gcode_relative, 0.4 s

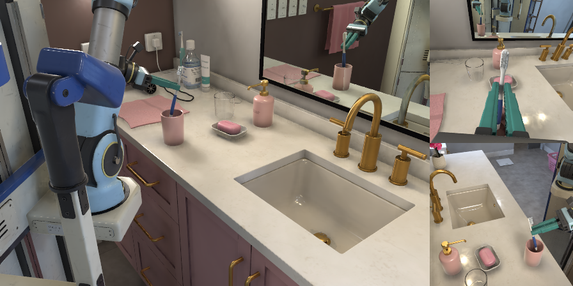R 676 -182 1112, 46 -78 -41, -86 -51 -1, 9. Camera -497 -503 1531, 88 15 -46, 16 -99 -1

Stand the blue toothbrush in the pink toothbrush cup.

G91 G1 X3.0 Y-3.2 Z-50.7 A-0.3 B0.0 C0.0 S0.0
